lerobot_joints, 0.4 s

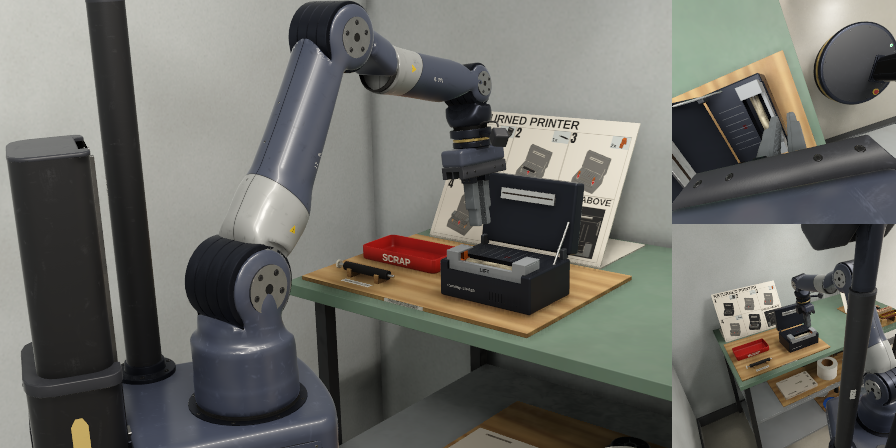R joints -29 39 65 -8 79 -83, 526 220 176, 3 -15 -99, -92 -40 3, 11. Torso joints 487. Base. Camera -187 -1214 608, 29 92 -26, 95 -32 -5
{"j1.pos": -28.8, "j2.pos": 38.6, "j3.pos": 64.9, "j4.pos": -8.3, "j5.pos": 79.3, "j6.pos": -83.1, "grip.pos": 10, "t1.pos": 486.9, "forward.pos": 0.0, "left.pos": 0.0, "turn_left.pos": 0.0}

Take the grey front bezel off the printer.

{"j1.pos": -27.4, "j2.pos": 42.0, "j3.pos": 62.6, "j4.pos": 0.4, "j5.pos": 75.5, "j6.pos": -90.6, "grip.pos": 10, "t1.pos": 486.9, "forward.pos": -0.1, "left.pos": 0.0, "turn_left.pos": 0.0}
